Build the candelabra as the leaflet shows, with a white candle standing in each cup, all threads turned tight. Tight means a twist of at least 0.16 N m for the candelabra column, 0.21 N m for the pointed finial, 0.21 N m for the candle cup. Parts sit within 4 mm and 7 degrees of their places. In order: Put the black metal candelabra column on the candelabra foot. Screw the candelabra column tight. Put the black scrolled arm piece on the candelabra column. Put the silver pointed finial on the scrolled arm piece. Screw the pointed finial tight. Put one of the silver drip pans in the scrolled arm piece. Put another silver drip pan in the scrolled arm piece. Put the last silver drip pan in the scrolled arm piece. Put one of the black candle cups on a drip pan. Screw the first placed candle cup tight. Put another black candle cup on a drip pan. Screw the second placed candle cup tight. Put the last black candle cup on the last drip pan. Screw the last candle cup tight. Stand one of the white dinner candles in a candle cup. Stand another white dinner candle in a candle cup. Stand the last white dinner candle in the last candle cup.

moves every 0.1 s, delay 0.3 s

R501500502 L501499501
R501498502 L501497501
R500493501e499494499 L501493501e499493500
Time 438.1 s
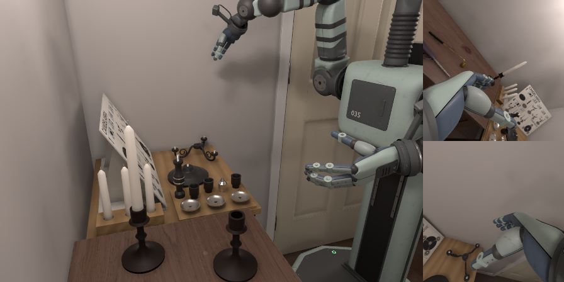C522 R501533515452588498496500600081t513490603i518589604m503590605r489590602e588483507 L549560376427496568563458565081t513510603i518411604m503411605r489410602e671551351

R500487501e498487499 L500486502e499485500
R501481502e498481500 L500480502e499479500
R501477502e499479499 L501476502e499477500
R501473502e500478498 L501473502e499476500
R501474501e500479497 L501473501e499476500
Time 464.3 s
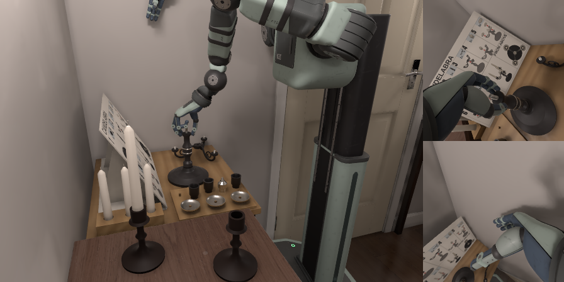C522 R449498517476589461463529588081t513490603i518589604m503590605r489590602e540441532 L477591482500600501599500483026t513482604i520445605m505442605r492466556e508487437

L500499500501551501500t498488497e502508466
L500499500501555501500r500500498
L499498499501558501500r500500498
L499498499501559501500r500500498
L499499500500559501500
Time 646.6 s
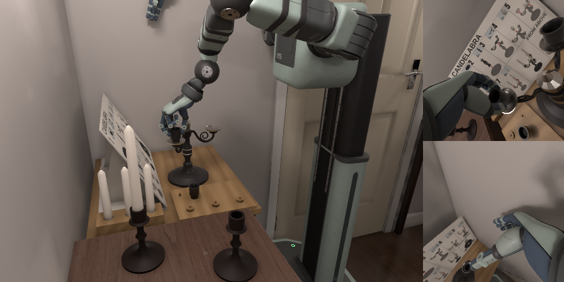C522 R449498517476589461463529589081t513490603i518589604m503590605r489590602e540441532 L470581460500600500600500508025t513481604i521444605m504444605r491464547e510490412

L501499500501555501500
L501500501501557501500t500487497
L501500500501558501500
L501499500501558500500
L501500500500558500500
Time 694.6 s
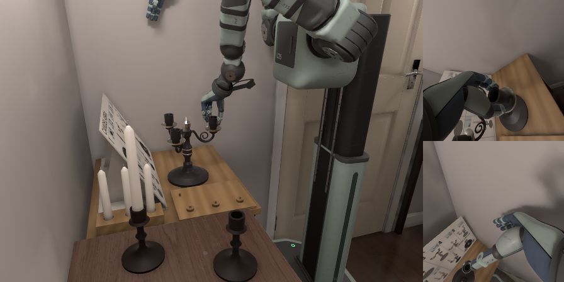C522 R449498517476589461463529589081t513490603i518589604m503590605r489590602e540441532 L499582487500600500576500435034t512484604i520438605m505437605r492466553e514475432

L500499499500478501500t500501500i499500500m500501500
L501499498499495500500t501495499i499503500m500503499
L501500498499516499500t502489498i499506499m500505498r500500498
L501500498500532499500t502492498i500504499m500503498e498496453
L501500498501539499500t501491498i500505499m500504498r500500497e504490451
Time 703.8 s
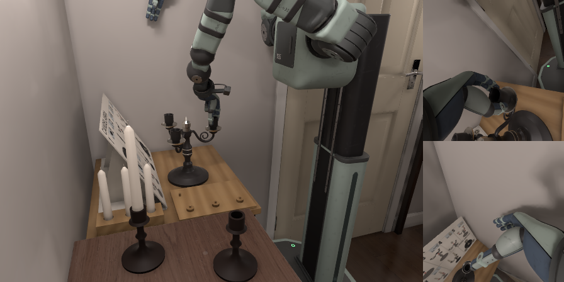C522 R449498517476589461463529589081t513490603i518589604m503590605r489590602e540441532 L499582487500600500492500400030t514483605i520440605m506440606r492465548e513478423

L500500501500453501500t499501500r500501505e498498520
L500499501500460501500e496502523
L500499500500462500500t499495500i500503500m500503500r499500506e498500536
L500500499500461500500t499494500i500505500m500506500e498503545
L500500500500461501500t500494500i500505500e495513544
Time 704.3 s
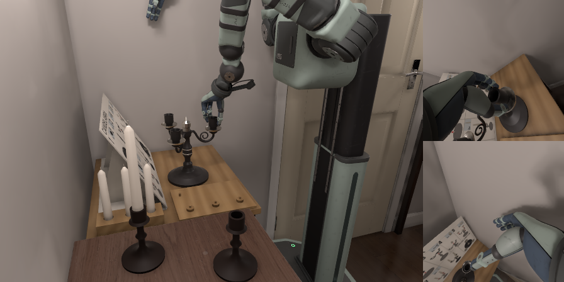C522 R449498517476589461463529589081t513490603i518589604m503590605r489590602e540441532 L500582487500600500573500432036t513485605i520437605m506436606r492466552e514475429

L501499500500466501500t500494500i499501500m500501500e494517535
L501499499500481500500t501496499i499502500m500502499
L500499498499499500500t502491498i499504499m499505498r500500498
L500500498499520500500t503486496i499507498m499508497e497499470
L501500498500534499500t502489497i499505499m500506498r500500497e500494453
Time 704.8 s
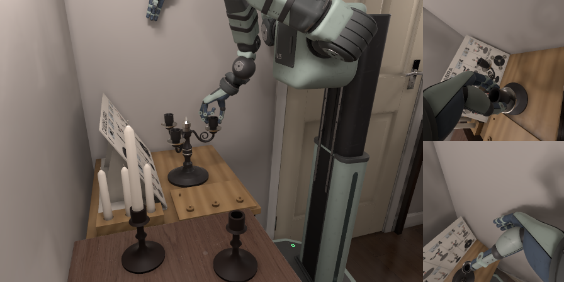C522 R449498517476589461463529589081t513490603i518589604m503590605r489590602e540441532 L500582488500600501598500480028t512480605i520440606m506440606r491466556e512479446

L501500499501539499500t500489497e505490452
L501499500501541500500t499488497i499506499r500500498e508490462
L501498501501542500500t498487496i499508498r500500498e507493472
L501498501501546500500t498486496m500506498r500500498
L501499501501552500500r500500498
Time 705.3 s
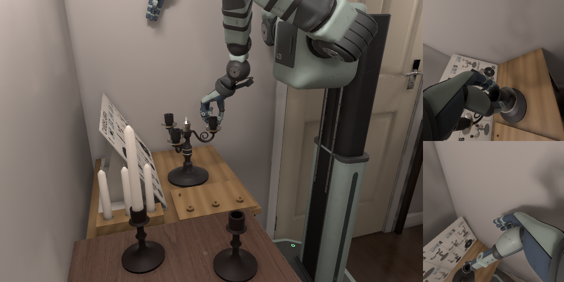C522 R449498517476589461463529589081t513490603i518589604m503590605r489590602e540441532 L499582487501600500575499434026t515479604i520440605m505442605r491466552e513476429

L501499500501557500500r500499498
L501498500501558500500r500499498
L501499500500558500500
L501499501500557500500i500506499r500499498
L501498500500543500500t500494499i500503500m500503500r500500499
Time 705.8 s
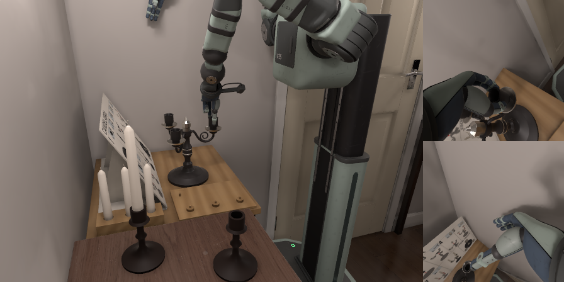C522 R449498516476589461463529589081t513490603i518589604m503590605r489590602e540441532 L499582487500600500492500400025t513479604i520441605m505441605r491465549e513479422

L502498500500521501500t499500500i499500500m500499500r500500501
L502499500500492501500t500501500i499500500
L502499499500464500500i500499500
L502499499500447500500t499500500m500499500
L503500499500443500500t500501500i500498500m500498500
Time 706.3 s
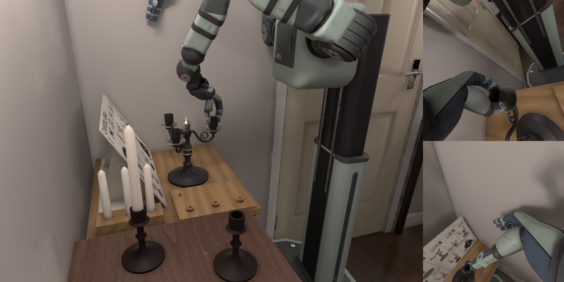C522 R449498517476589461463529589081t513490603i518589604m503590605r489590602e540441532 L499582488499600500442500419028t513481605i520440605m505441605r491465549e511480431

L502499500500443500500t500502500i500497500m500497500
L501499500500442500500e504493500
L500500501500447501500i500499500e501494513
L500500500500455501500e497500519
L500499500500460501500t500501500r500501503e496500528
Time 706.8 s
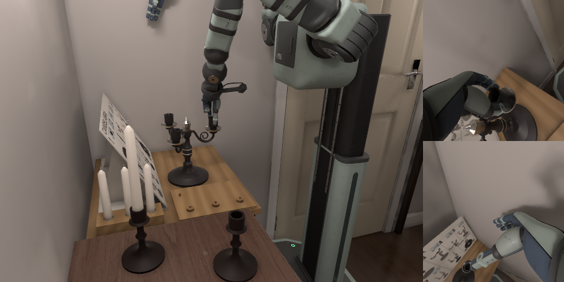C522 R449498517476589461463529589081t513490603i518589604m503590605r489590602e540441532 L500581487500600500537500407033t513483605i520437606m505437605r491464549e514476422

L501500500500461500500t500496500i500504500m500503500r500502506e497500540
L501500500500462500500t500495500i500506500m500505500e497506546
L500499500500461501500t500495500i500506500e495514543
L500499500500469501500t500498500i500500499m500499500e495516532
Lt501494499i499502499m500502499
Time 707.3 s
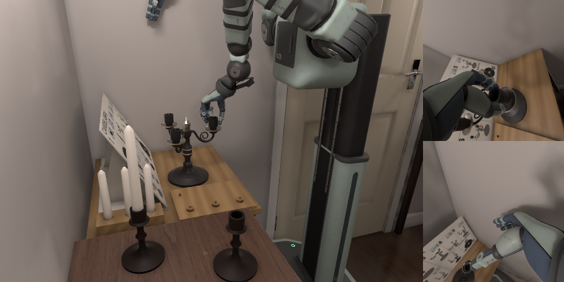C522 R449498517476589461463529589081t513490603i518589604m503590605r489590602e540441532 L500582487500600500587500450031t513482605i520439606m505439605r491466553e513476434

L501500498499504500500t502489497i499504499m500505498r500499498
L501500497499523499500t502485496i499507499m500508498r500500497e497499464
L501500498500535499500e501492451
L501500498501540500500i499508499r500500498e506489453
L501499499501541500500t499487496r500500498e509488464
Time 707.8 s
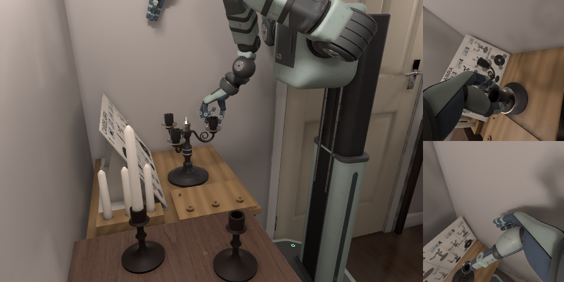C522 R449498517476589461463529588081t513490603i518589604m503590605r489590602e540441532 L500582488501600499595499468026t514479604i520441605m505440605r491466553e511480441

L500499500501542500500r500500498e507494471
L500499500500548500500
L500499500501554500500t498487497i500507498r500499498
L500499500501557500500
L500499500501558500500
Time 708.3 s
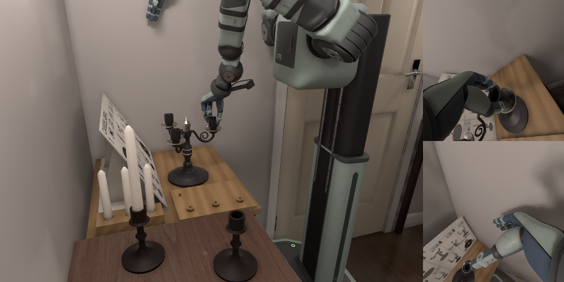C522 R449498517476589461463529589081t513490603i518589604m503590605r489590602e540441532 L499582487500600499548499412025t514479604i519442606m505441605r491466550e514476423

L501499500500559500500t498486496r500499498
L501499500500557499500
L501499500500540499500
hold
L501499500500504500500
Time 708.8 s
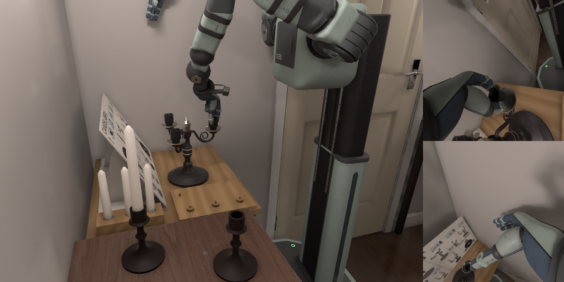C522 R449498517476589461463529589081t513490603i518589604m503590605r489590602e540441532 L499582487500600500450500413025t513479604i520442605m505441605r491465547e511480429

hold
hold
hold
hold
hold
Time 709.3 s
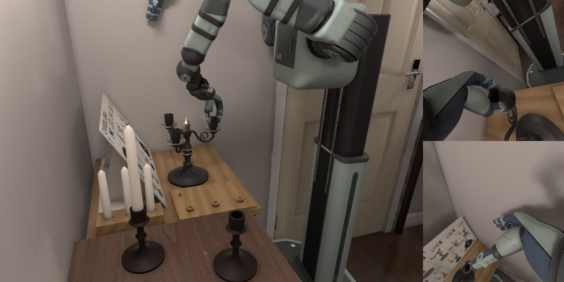C522 R449498517476589461463529589081t513490603i518589604m503590605r489590602e540441532 L499582487500600500437500422025t513479604i520442605m505441605r491464547e511481432

L500499501
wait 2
L500499500500500501500t499488497i499505499m500505498r500499500
L500499500501497501500t500495499i500502499m500502499
L500499500501477501500t500501500i500499500m500500501r500501500
L501499500500456500500m500499500r500501500
L501499499500445500500t500501500
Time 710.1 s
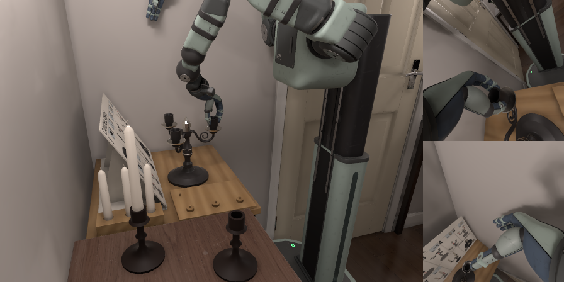C522 R449498517476589461463529589081t513490603i518589604m503590605r489590602e540441532 L499582487500600500437500422026t513479604i521442605m506440605r491464547e511481432

L502499499500443500500i500499500m500498500e507495476
L502499500500443500500t501502500i500498500m500497500
L501499500500443500500t500503500i500497500
L500500500500450501500r500500501e499495519
L500500501500457501500r500501503e496501521
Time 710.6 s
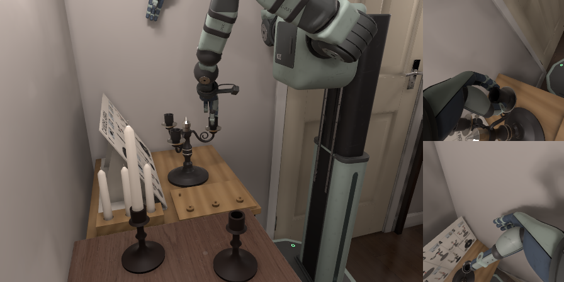C522 R449498517476589461463529589081t513490603i518589604m503590605r489590602e540441532 L499582487500600500515500401030t513482604i521439605m506439605r491465547e514478420

L500500501500462500500t500498500i499502500m500502500r500502508e496500533
L501500500500462500500t500495500i499506500m500505500e497501543
L501499499499461501500e495509545
L501499500500462501500t500496500i500503500m500505500e493518539
L500499500500475501500t500499500m500501500
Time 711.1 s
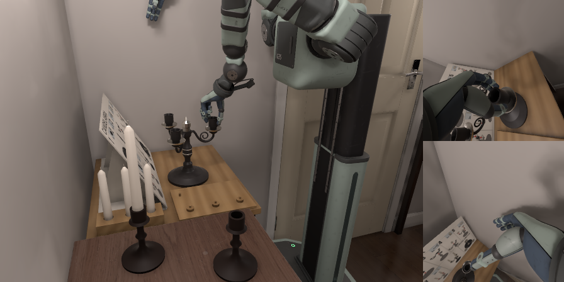C522 R449498517476589461463529589081t513490603i518589604m503590605r489590602e540441532 L499582487500600500582500443033t513483604i520438605m506438605r491467553e513476435

L500500499500491500500t502493499i499504499m500503499r500499499
L501500498499512499500t503487497i499506499m499505498r500500498e499498481
L501500498499529499500t503484496i499506498m499506497r500500497e501491461
L501500498500538499500t501490498i499504499m500504499e505487454
L501500499501541500500t500490498i499505499r500500498e507488459
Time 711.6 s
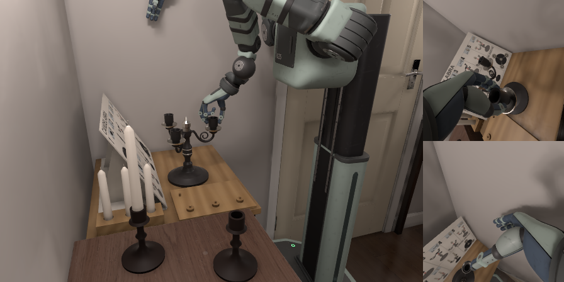C522 R449498517476589461463529589081t513490603i518589604m503590605r489590602e540441532 L499582488500600500598500479027t512481605i520442605m506441605r491466555e511480443

L501499500501542500500t499488497i499506499m500504499r500500498e508489469
L501499501501544500500t499487496i499508498m500505498r500500498e504499474
L501499501501550500500r500499498
L501499500501555499500t498488497r500499498
L501499500501558500500t499491498i500505499m500503499r500499498
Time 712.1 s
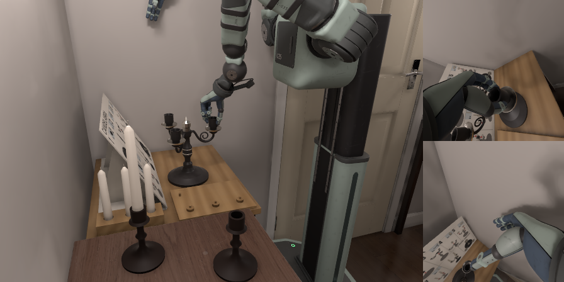C522 R449498517476589461463529589081t513490603i518589604m503590605r489590602e540441532 L499582487500600499563499422026t514480604i520441605m505442605r491466551e514475426

L501499500500558500500r500499498
L501499500500557500500t499489498i500506499m500504499
L501499500500550500500t499493498i500504499m500503499
L502499499500531500500t500499500i500501500m500501500r500500501
L502499499500505500500t500501500i499500500m500499500r500501501
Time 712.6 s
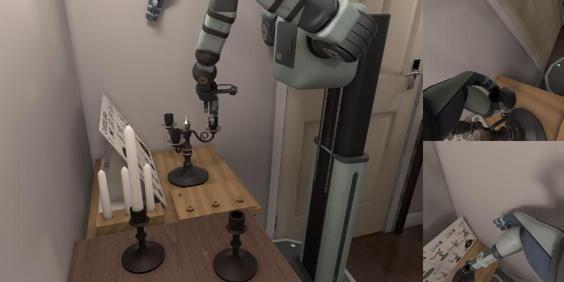C522 R449498517476589461463529589081t513490603i518589604m503590605r489590602e540441532 L499582487500600500470500405026t513480604i520441605m505441605r491465548e512479428

L502499499500474500500t500501500i499499500
L502499499500452501500t500501500m500499500
L502499498500444500500t500501500i500499500m500499500
L502499499501443500500t500502500i500498500m500497500e506496478
L501500500500443500500
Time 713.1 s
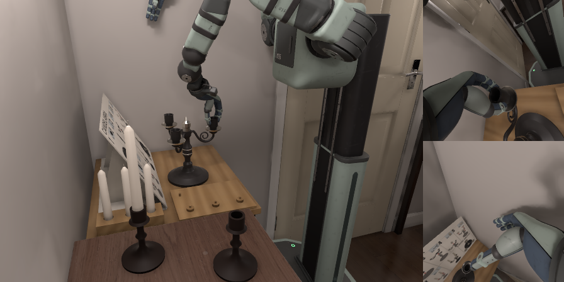C522 R449498517476589461463529588081t513490603i518589604m503590605r489590602e540441532 L499582488500600500459500409030t513482604i520439606m505440605r491465548e512479426

L501500501500445501500
L500500501500452501500e499496519
L500499501500458500500t500501500r500500503e497501522
L501499500500461500500t500498500i500503500m500502500r500501507e498500534
L501499499500462501500t500495500i500506500m500505500e497503543
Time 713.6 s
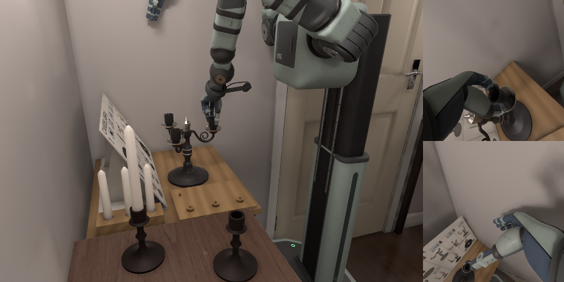C522 R449498516476589461463529589081t513490603i518589604m503590605r489590602e540441532 L499582487500600500547500412034t513484604i520437606m505437605r491466548e514476424

L501500499500461501500e495511544
L500500500500464501500t500496500i500501500m500502500e494517538
L500499499499478500500t500498499i500503499
L500499498499495500500t501492499i499505499m500504499r500499499
L500500498500516500500t502487497i499508498m500506498r500500497
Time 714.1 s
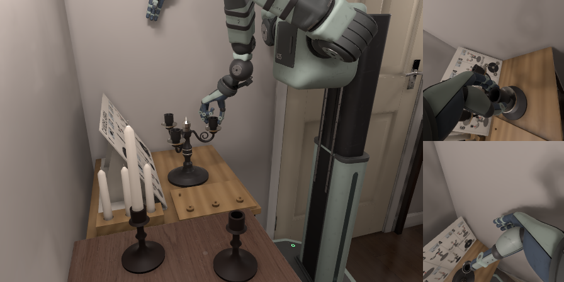C522 R449498517476589461463529589081t513490603i518589604m503590605r489590602e540441532 L500582487500600501595500470028t512481604i520441606m505440605r491467555e512479445

L501500498500532499500t502486497m500506498e498496453
L501500498500539499500t502485496i499508498m500506498r500500498e504490451
L501499499500541500500r500500498e508488461
L501499500501542500500t499486496r500500498e508491471
L501499500501545500500i499509498r500500498
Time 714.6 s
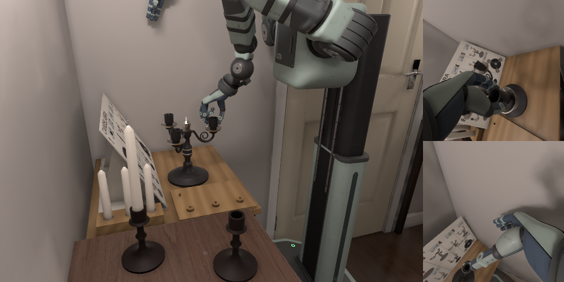C522 R449498517476589461463529589081t513490603i518589604m503590605r489590602e540441532 L499582487501600500589499454026t514480604i520442605m505442605r491466553e512478433

L501499500501551500500
L501499500501556500500t499486497r500499498
L501499500501558500500
L501499500500558500500
L501499500500558500500r500499498
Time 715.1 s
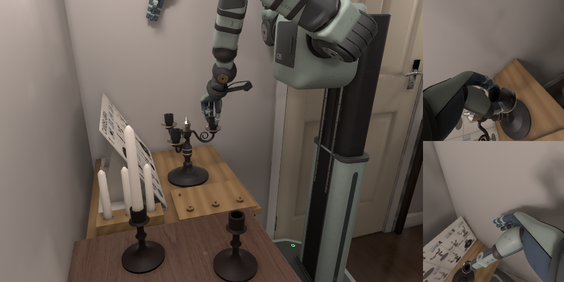C522 R449498517476589461463529589081t513490603i518589604m503590605r489590602e540441532 L499582487500600499527499404025t514480604i520442605m505442605r491466550e513478421

L501499500500547500500
L501499499500525500500
L501499499
hold
hold
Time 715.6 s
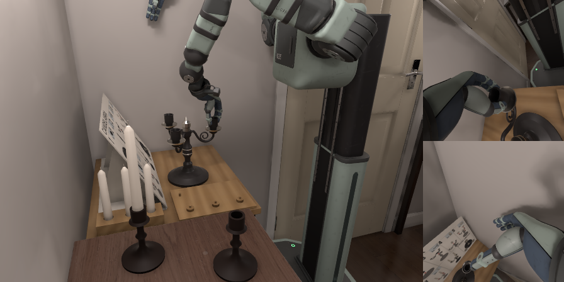C522 R449498517476589461463529589081t513490603i518589604m503590605r489590602e540441532 L499582487500600500439500421025t514480604i520441605m505442605r491465547e511481432

L501499500500500500500t499493498i499505499m500504499
L501499500500497500500t500499500i500501500m500501500
L501499500500478500500t500501500i500499500m500499500
L501499499500456501500
L502499498501444500500t501500500i500499500m500499500
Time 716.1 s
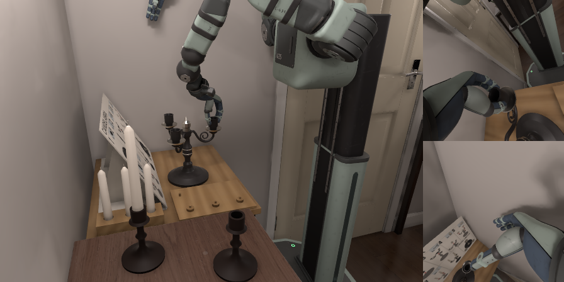C522 R449498517476589461463529589081t513490603i518589604m503590605r489590602e540441532 L499582487500600500437500422026t513480604i520441606m505442605r491464547e511481432

L503499499501443500500t501500500i500499500m500498500
L502499500500443500500t501503500i500496500m500496500
L501499500499444500500m500496500
L500500501500450501500t500503500e499495517
L500500501500457501500m500499500r500501502e496502520
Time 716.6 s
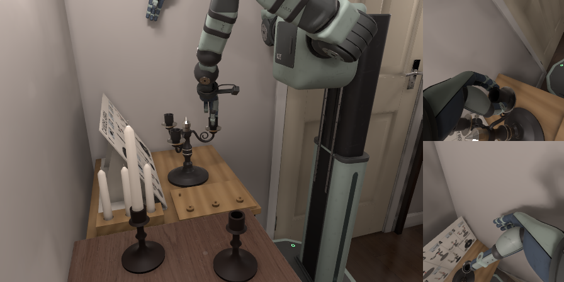C522 R449498516476589461463529589081t513490603i518589604m503590605r489590602e540441532 L499582487500600500515500401030t514482605i520439606m505439605r491464547e514477421

L500500500500461500500t499498500i499503500m500502500r500502508e497501532
L500499499500462500500t499494500i499506500m500505500e498501543
L501499500500462501500t499495500i500506500m500505500e495510544
L501499500500462501500t499495500i500506500m500505500e494518541
L500499500500474501500t500501500i500501500e496514527
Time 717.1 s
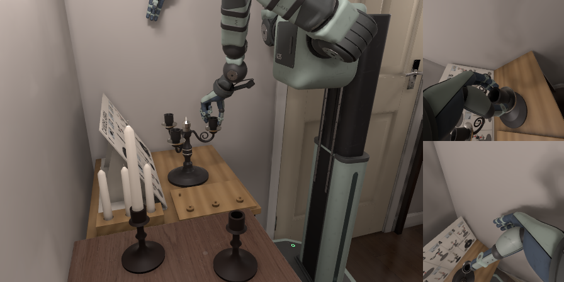C522 R449498517476589461463529589081t513490603i518589604m503590605r489590602e540441532 L499582487500600500582500443034t513484605i520437606m505437605r491466552e513476435

L500500499499489500500t501488497i499507498m500506498
Lt503475491i498512496m500511495r500500498
Lt505464485i498517494m499516493
Lt505466485r501500497
Lt505466485i498518494
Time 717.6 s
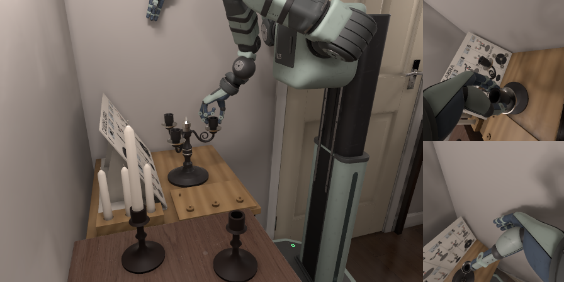C522 R449498517476589461463529589081t513490603i518589604m503590605r489590602e540441532 L499582488500600500598500482026t512481605i520443605m505442605r491466555e512481447

L500499498500501500500r500500498
L500499498500509500500r500500498
L501499498500519500500
L501499498500525500500r500500498
L501499498500527500500
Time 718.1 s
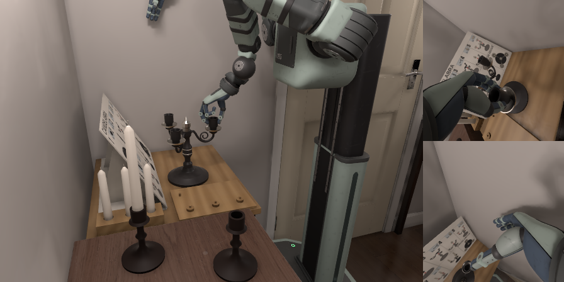C522 R449498517476589461463529589081t513490603i518589604m503590605r489590602e540441532 L500582487500600500598500480023t513479604i522443605m504443605r492466551e511481444

L501499499500527500500
L501499499500527500500t503467485i496518494r500499498e501515450
L500499499501527500500
L500499499501527500500
L500499499500526500500
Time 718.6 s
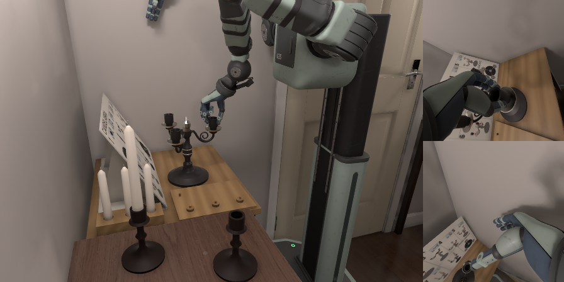C522 R449498517476589461463529589081t513490603i518589604m503590605r489590602e540441532 L499582487500600499580500440023t514478604i522443605m504443605r492466549e510485421

L500499499500526500500i496519493r500499500
L500499500500527499500
L500499499500527499500
L500499499501526500500
L500499499501526500500t501468486r500499499
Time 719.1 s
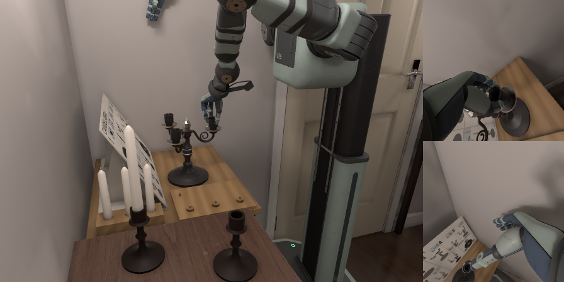C522 R449498517476589461463529589081t513490603i518589604m503590605r489590602e540441532 L499582487500600500545500410023t514478604i520442606m504443605r492465547e512489409

L500499500500527500500
L500499500500527500500e497502507
L500499500500526500500t500468486m501515494
L500499500500526500500
L500499500500526500500
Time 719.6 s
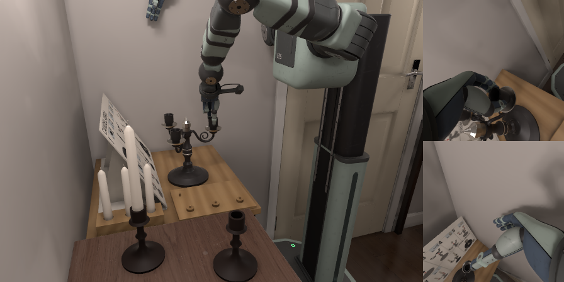C522 R449498517476589461463529589081t513490603i518589604m503590605r489590602e540441532 L499582487500600500499500400023t515478604i519441605m503443605r492464547e512490409

L500499500500526500500
L500499500500520500500t499468486
L501499500500513500500
L501499500500510500500
L500499500500509500500
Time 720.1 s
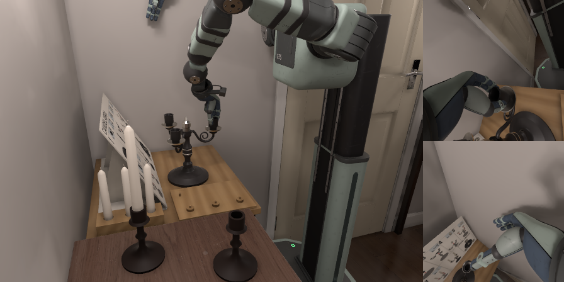C522 R449498517476589461463529589081t513490603i518589604m503590605r489590602e540441532 L499582487500600500454500411024t514478604i519441605m504443605r492464546e509489417

L500499500500508500500
L500499500500508501500
L500499500500506501500
hold
hold
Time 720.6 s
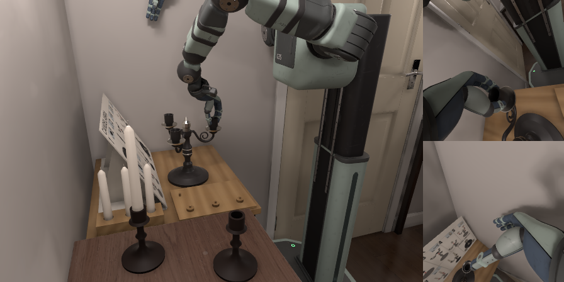C522 R449498517476589461463529589081t513490603i518589604m503590605r489590602e540441532 L499582487501600500441501419024t513478604i519441605m504442605r492464546e509488421

L501499500t498474490i499516495m501513495
L501499500500497501500t499490498i500506499m501505499
L501499500500478501500t500501500i499500500m499500500
L502499500500456500500i499499500m499499500e507507462
L502500499500444500500i499499500
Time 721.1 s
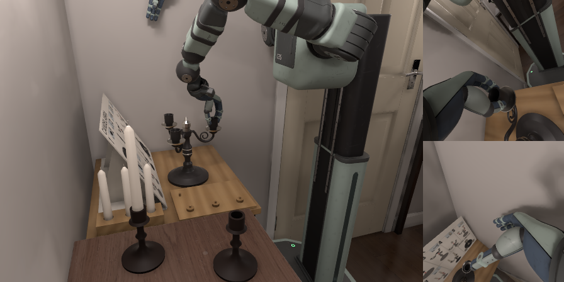C522 R449498517476589461463529589081t513490603i518589604m503590605r489590602e540441532 L499582487500600500437500422024t513478604i519441605m504442605r492464546e509488422

L503500498500442500500t501499500i500499500m500499500
L502499499500443500500t501501500i500498500m500497500e505503487
L501499501500444500500t501506500i500495500m501494500r500501502
L500500501500450500500t500505500i500495499m501495499r500501504e494497519
L500499501500457501500t500503500i501498499m502497499r500501504
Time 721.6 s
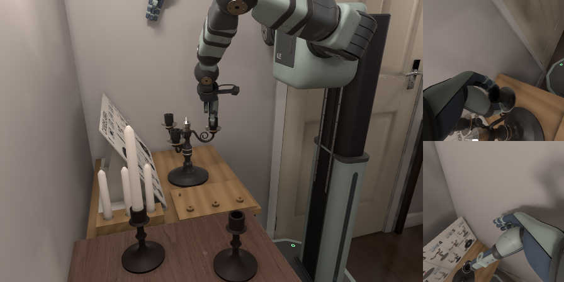C522 R449498516476589461463529589081t513490603i518589604m503590605r489590602e540441532 L499582487500600500515500401029t513481604i519438606m503439606r492464546e512490407

L500499501500461501500t499498500i501502500m501502500r500502507e491491545
L501499501500463501500t500495500i501504500m501504500e492492554
L501499501500463500500i500505500m500504500
L501499500500463501500t500496500i500505500m500505500e500496562
L500499500500473501500t500496500i500505500m500504500
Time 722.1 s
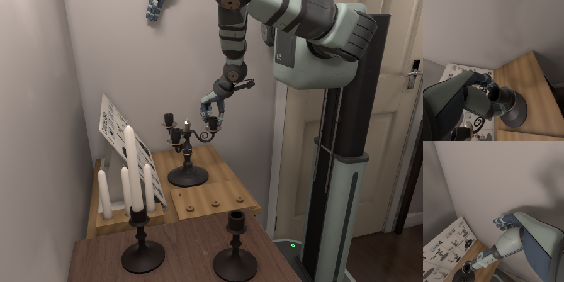C522 R449498517476589461463529589081t513490603i518589604m503590605r489590602e540441532 L499582487500600500582500443036t513484604i520436605m505436605r492466553e509486426

Lt500501500i500502500m500504500
Lt501492498i499503499m500503499
Lt503478493i499509498m500509497r500500498
Lt504466486i498515495m500514494
Lt504466486i498516495m499514494r500500497
